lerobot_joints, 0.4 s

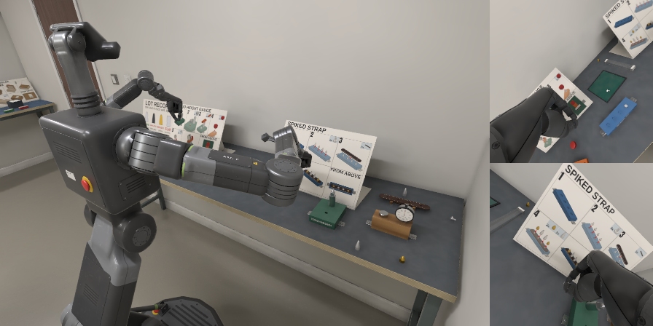R joints 59 61 -63 94 52 -60 40, 543 -358 140, 0 0 -100, 100 -6 0, 0, tips 15 39 125, 17 54 126, 6 43 69, -10 41 62, -21 40 56. L joints 67 55 -44 112 66 -88 31, 481 247 307, 0 0 -100, -97 25 0, 0, tips 15 -42 124, 17 -53 126, 6 -44 69, -10 -40 61, -22 -40 56. Torso joints 391. Base. Camera -350 -795 699, 70 55 -45, 59 -81 -7
{"right_j1.pos": 58.9, "right_j2.pos": 60.9, "right_j3.pos": -63.2, "right_j4.pos": 94.5, "right_j5.pos": 52.5, "right_j6.pos": -60.0, "right_j7.pos": 39.9, "right_grip.pos": 0, "right_thumb_x.pos": 15.2, "right_thumb_y.pos": 38.5, "right_thumb_z.pos": 124.6, "right_index_x.pos": 16.6, "right_index_y.pos": 54.4, "right_index_z.pos": 125.9, "right_middle_x.pos": 6.3, "right_middle_y.pos": 43.5, "right_middle_z.pos": 69.5, "right_ring_x.pos": -9.7, "right_ring_y.pos": 41.0, "right_ring_z.pos": 62.0, "right_little_x.pos": -21.2, "right_little_y.pos": 40.1, "right_little_z.pos": 55.8, "left_j1.pos": 66.6, "left_j2.pos": 54.6, "left_j3.pos": -44.0, "left_j4.pos": 112.0, "left_j5.pos": 65.7, "left_j6.pos": -88.1, "left_j7.pos": 31.3, "left_grip.pos": 0, "left_thumb_x.pos": 14.7, "left_thumb_y.pos": -41.8, "left_thumb_z.pos": 123.9, "left_index_x.pos": 16.9, "left_index_y.pos": -53.5, "left_index_z.pos": 125.7, "left_middle_x.pos": 6.4, "left_middle_y.pos": -44.0, "left_middle_z.pos": 69.0, "left_ring_x.pos": -9.7, "left_ring_y.pos": -40.5, "left_ring_z.pos": 61.4, "left_little_x.pos": -21.7, "left_little_y.pos": -39.5, "left_little_z.pos": 55.6, "t1.pos": 391.4, "forward.pos": 0.0, "left.pos": 0.0, "turn_left.pos": 0.0}

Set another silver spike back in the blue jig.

{"right_j1.pos": 59.5, "right_j2.pos": 53.4, "right_j3.pos": -64.5, "right_j4.pos": 100.2, "right_j5.pos": 51.4, "right_j6.pos": -62.4, "right_j7.pos": 37.1, "right_grip.pos": 0, "right_thumb_x.pos": 15.1, "right_thumb_y.pos": 42.8, "right_thumb_z.pos": 123.5, "right_index_x.pos": 17.2, "right_index_y.pos": 50.1, "right_index_z.pos": 124.6, "right_middle_x.pos": 6.3, "right_middle_y.pos": 43.5, "right_middle_z.pos": 70.1, "right_ring_x.pos": -9.8, "right_ring_y.pos": 40.7, "right_ring_z.pos": 62.3, "right_little_x.pos": -20.7, "right_little_y.pos": 39.6, "right_little_z.pos": 56.1, "left_j1.pos": 66.5, "left_j2.pos": 54.6, "left_j3.pos": -44.0, "left_j4.pos": 112.0, "left_j5.pos": 65.7, "left_j6.pos": -88.0, "left_j7.pos": 31.3, "left_grip.pos": 0, "left_thumb_x.pos": 14.9, "left_thumb_y.pos": -45.4, "left_thumb_z.pos": 122.7, "left_index_x.pos": 17.2, "left_index_y.pos": -50.8, "left_index_z.pos": 124.9, "left_middle_x.pos": 6.4, "left_middle_y.pos": -44.0, "left_middle_z.pos": 69.3, "left_ring_x.pos": -9.8, "left_ring_y.pos": -40.6, "left_ring_z.pos": 61.3, "left_little_x.pos": -21.4, "left_little_y.pos": -39.5, "left_little_z.pos": 55.5, "t1.pos": 391.8, "forward.pos": 0.0, "left.pos": -0.1, "turn_left.pos": 0.0}
